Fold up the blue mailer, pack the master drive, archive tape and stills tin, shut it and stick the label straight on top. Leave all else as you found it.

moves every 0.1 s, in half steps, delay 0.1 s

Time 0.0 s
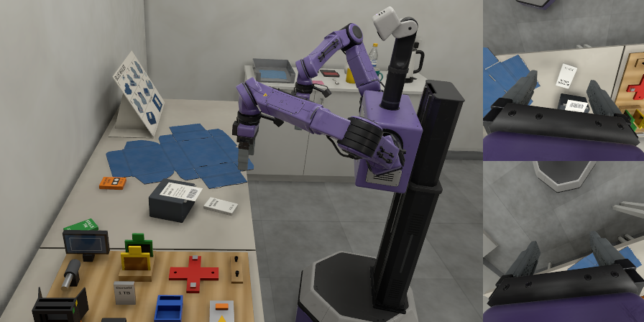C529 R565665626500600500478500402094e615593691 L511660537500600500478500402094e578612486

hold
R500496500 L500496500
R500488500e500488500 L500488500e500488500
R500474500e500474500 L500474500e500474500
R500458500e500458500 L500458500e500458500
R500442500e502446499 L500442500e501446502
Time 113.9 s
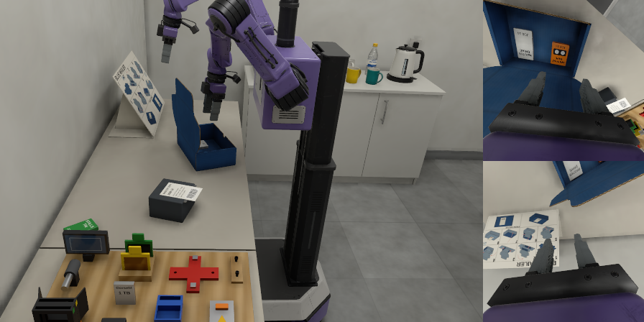C529 R433615649480598504511506401040e503547705 L479649608487599495539501408065e497550537

L487372421e571494388
L476388412e566508392
L461410401e555522397
L449434390e546534401
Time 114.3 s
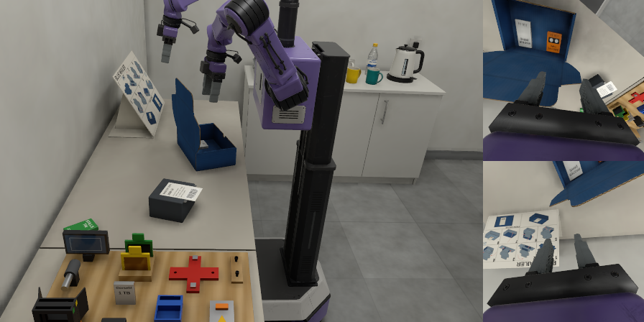C529 R433615649480598504511506401040e503547705 L478631598487599496539501408065e505549524

L435460380e535546406
L423484373e524556411
L415508372e515564419
L409528374e506570428
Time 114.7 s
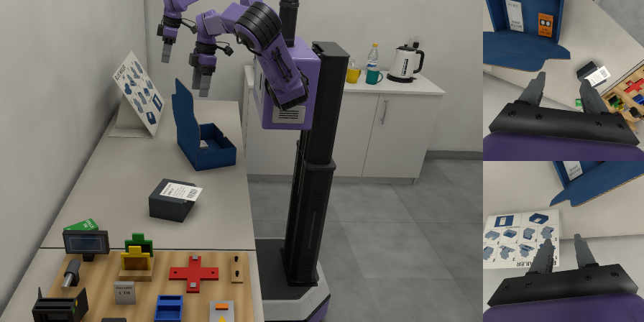C529 R433615649479598504511506401040e503547705 L468623579487599496539501408065e512557506

L406544377e499570438
L406556380e494570446
L406566385497498499500e489566456
L406574387497494502500e486562466
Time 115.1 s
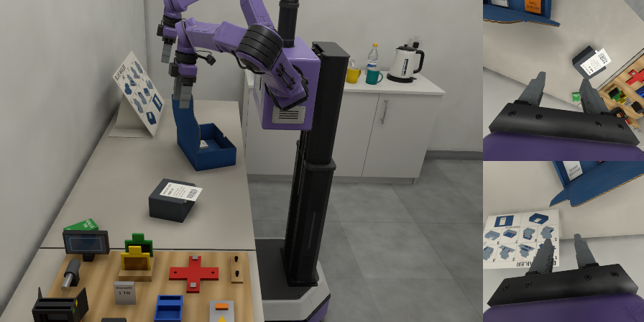C529 R433615649479598504511506401040e503547705 L454629562488599496539501408065e512568497

L407580392497486502500e482556474
L408584394497478502500e477548484
L407588396497470502500e472544490
L408590398497466502500
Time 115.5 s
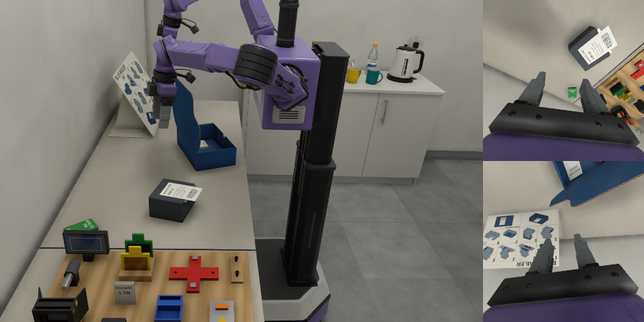C529 R433615649479598504511506401040e503547705 L440640546488599494545500411065e509576494

L409594402497464502500
L410596404498466504500
L410598407
L408600408499486503500e447550515
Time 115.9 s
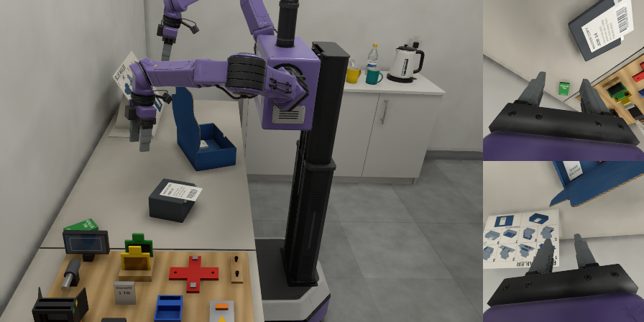C529 R433615649479598504511507401040e503547704 L426654532488599491560500420065e502581495

L409602410498494501500e443556520
L410604411e439562525
L408604412e438564533
L410604414e433572541
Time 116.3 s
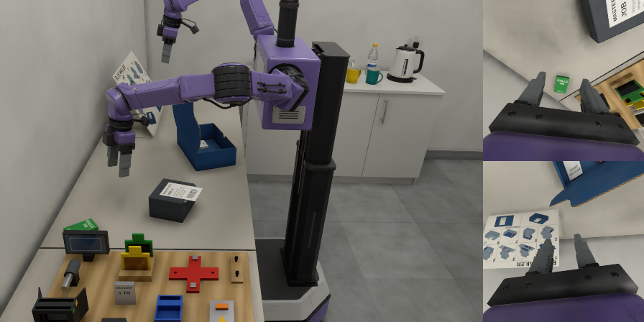C529 R433615649479598504511507401040e503547704 L412668519489599491563500423065e493589499

L408604415e429586551
L411598420
L435574440
L461546464
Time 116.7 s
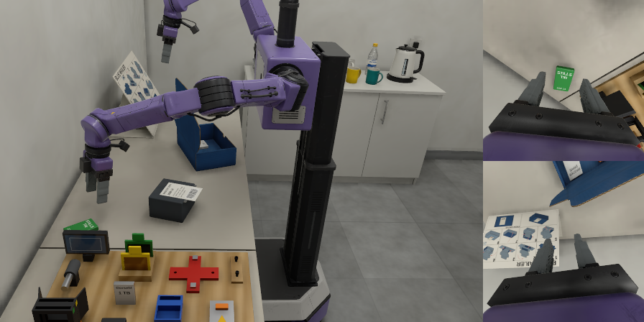C529 R433615649479598504511507401040e503547704 L399683506489599491563500423065e483602507

hold
hold
hold
hold
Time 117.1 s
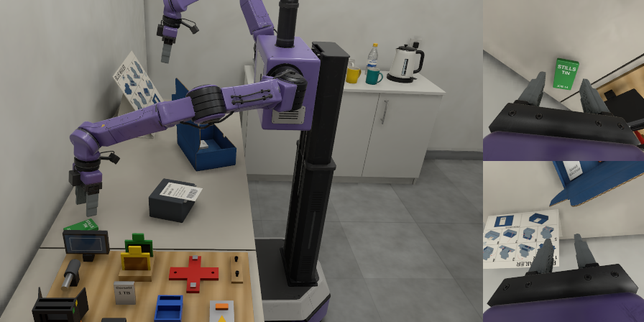C529 R433615649480598504511507401040e503547704 L396687503488599490563500423065e481604509

L503532498500500500515
L505560497
L508576497
L508572497
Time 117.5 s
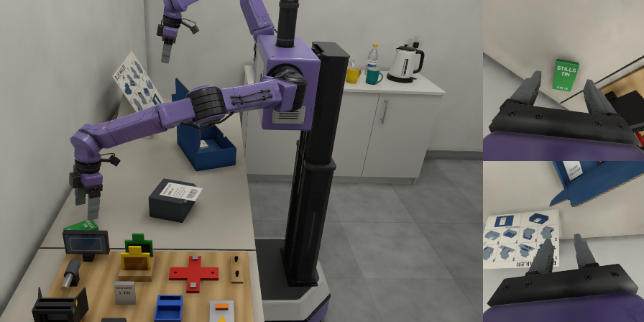C529 R433615649480598504511507401040e503547704 L396692503488599490563500423080e480608510

L506556498
L504542499
L502526499
L500514500
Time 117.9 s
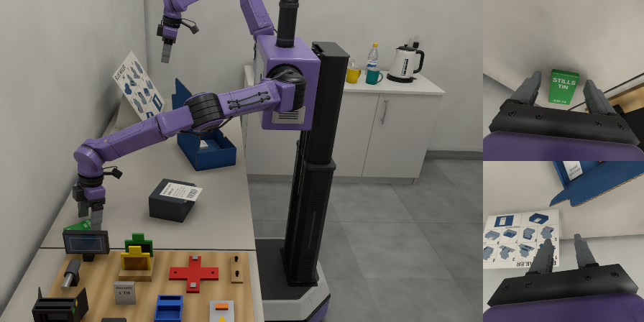C529 R433615649480598504511507401040e503547704 L397701503488599490563500423080e479611511

L500506500
hold
hold
L500500500498500501465
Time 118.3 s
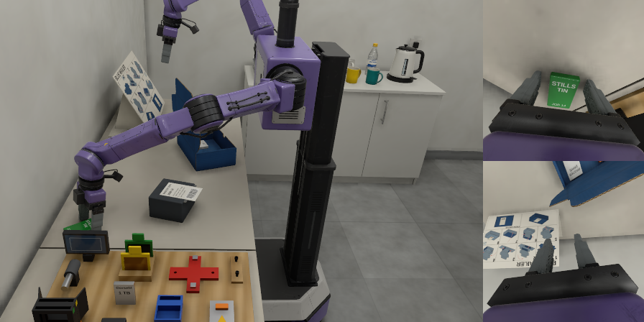C529 R433615649480598504511507401040e503547704 L397702503488599490563500423080e479612512

hold
hold
hold
hold
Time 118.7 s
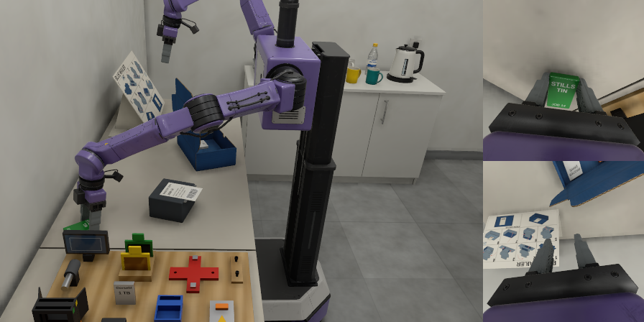C529 R433615649480598504511507401040e503547704 L397702503488599490563500423051e479612512

L502500499500500500492
L500496500
L500478500
L501458502
L506452505500504500500e517468479
L516452516500508500500e521464471
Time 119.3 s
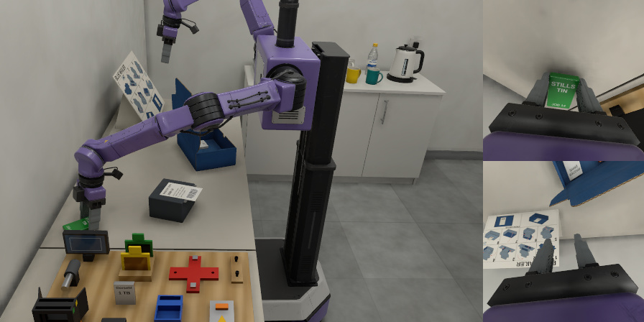C529 R433615649480598504511507401040e503547704 L397698503488599490563500422051e480609510

L530446533502514499500e533454460
L542430551502518499500e542438455
L556414568502522499500e551428451
L565402577500524500500e557426452
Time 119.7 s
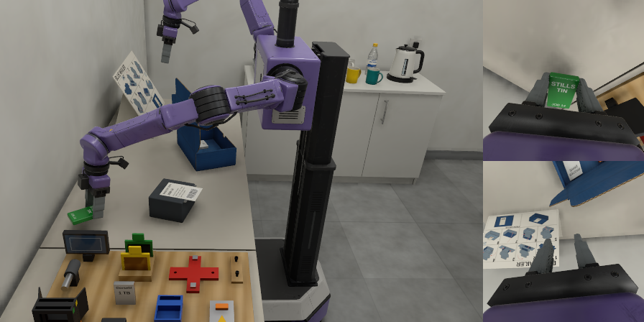C529 R433615649480598504511507401040e503547704 L402689509487599491557500418051e486601504

L571396580500528500500e560432454
L573394581500532500500e559440459
L574394580501538497500e560448464
L574394580501542497500
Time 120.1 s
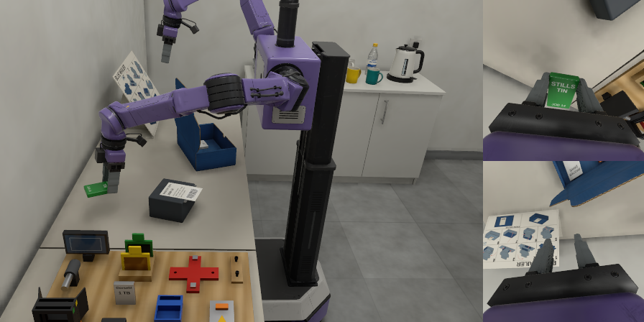C529 R433615649480598504511507401040e503547704 L412673521485599493543500410051e495591497

L574394580501542497500
L573394581499538498500
L573394581499532498500
L570400578499526498500e536464492
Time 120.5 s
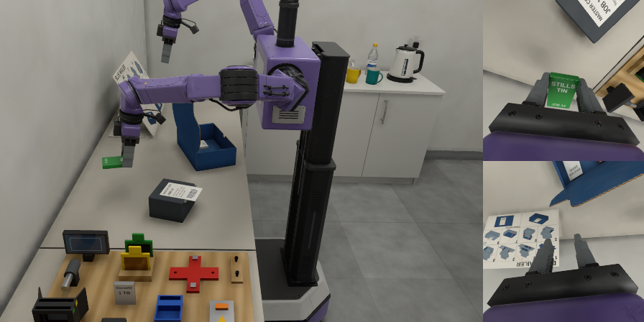C529 R433615649480598504511507401040e503547704 L423657533484599496524500403051e503584494

L552426559
L532456536502510499500
hold
hold
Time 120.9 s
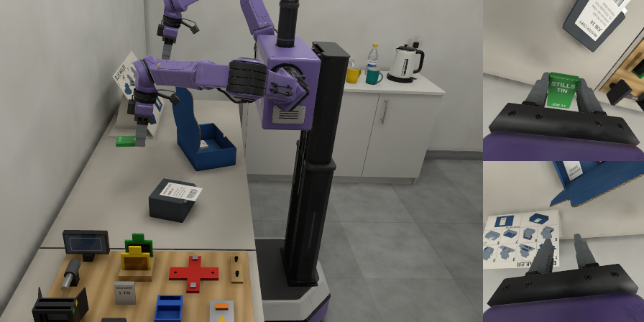C529 R433615649480598504511506401040e503547704 L430648540484599497517500401051e505581493

hold
hold
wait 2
B500500503
B500500511
